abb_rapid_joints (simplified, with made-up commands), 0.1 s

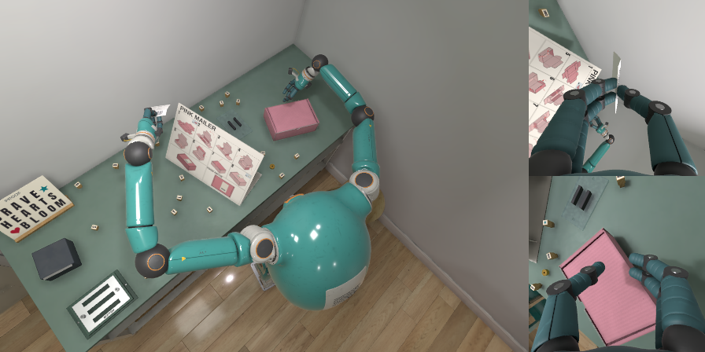R joints 94 62 -52 57 106 -85 60, 662 -272 948, 13 46 -88, 72 -65 -24, 34, tips 0 -26 146, 12 25 146, -12 25 147. L joints 148 104 -104 96 -63 46 5, 606 352 1218, 78 -40 -49, 52 -3 85, 0, tips 0 7 145, 12 -6 146, -12 -7 147. Torso joints 412. Base. Camera -54 417 2133, 30 -29 -91, -48 -87 12
T_ROB_R: MoveAbsJ [94.4,61.8,-52.3,56.6,105.8,-84.6,60.5], v10, fine, tool0;
T_ROB_R: g_MoveTo 33.7;
T_ROB_R: Set_thumb [0.0,-25.8,145.7];
T_ROB_R: Set_index [11.5,24.9,146.4];
T_ROB_R: Set_middle [-11.5,25.2,146.8];
T_ROB_L: MoveAbsJ [148.4,104.0,-104.2,96.5,-63.3,45.9,5.4], v10, fine, tool0;
T_ROB_L: g_MoveTo 0.0;
T_ROB_L: Set_thumb [0.0,7.5,145.3];
T_ROB_L: Set_index [11.5,-5.8,146.1];
T_ROB_L: Set_middle [-11.5,-6.7,146.7];
Set_torso [412.4];
Set_base [0.0,0.0,0.0];

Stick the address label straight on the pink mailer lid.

T_ROB_R: MoveAbsJ [94.4,61.8,-52.3,56.7,105.8,-84.7,60.5], v500, fine, tool0;
T_ROB_R: g_MoveTo 34.3;
T_ROB_R: Set_thumb [0.0,-26.1,145.8];
T_ROB_R: Set_index [11.5,25.5,147.0];
T_ROB_R: Set_middle [-11.5,25.3,147.0];
T_ROB_L: MoveAbsJ [148.4,104.1,-104.2,96.6,-63.4,45.8,5.4], v500, fine, tool0;
T_ROB_L: Set_thumb [0.0,1.2,142.6];
T_ROB_L: Set_index [11.5,-1.2,143.9];
T_ROB_L: Set_middle [-11.5,-2.3,144.7];
Set_base [2.8,-18.1,-6.2];
